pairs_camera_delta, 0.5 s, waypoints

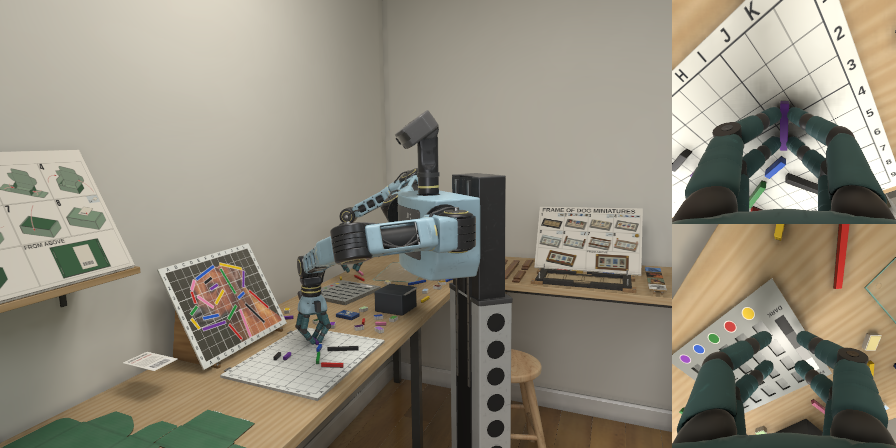R 63 184 2112, 5 99 14, 95 -9 30, 25, tips 19 -20 131, 19 21 131, -19 20 131, -19 -20 131. L -67 342 1519, 4 99 15, 89 -10 44, 5, tips 19 11 131, 19 -10 131, -19 -11 131, -19 10 131. Base. Camera 585, -4 -99 -15

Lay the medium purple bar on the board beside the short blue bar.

R: position x=+40 y=+16 z=+126 rotation rx=+0.1 ry=-4.9 rz=-0.6 grip=-1 index index_x=+0 index_y=+0 index_z=+0 middle middle_x=+0 middle_y=+0 middle_z=+0 ring ring_x=+0 ring_y=+0 ring_z=-1 | L: position x=+0 y=+2 z=+0 rotation rx=-0.3 ry=-0.1 rz=-0.3 grip=-5 thumb thumb_x=+0 thumb_y=-5 thumb_z=-2 index index_x=+0 index_y=+8 index_z=-3 middle middle_x=+0 middle_y=+7 middle_z=-2 ring ring_x=+0 ring_y=-7 ring_z=-2 | base forward=+0 left=+0 turn_left=+0.0
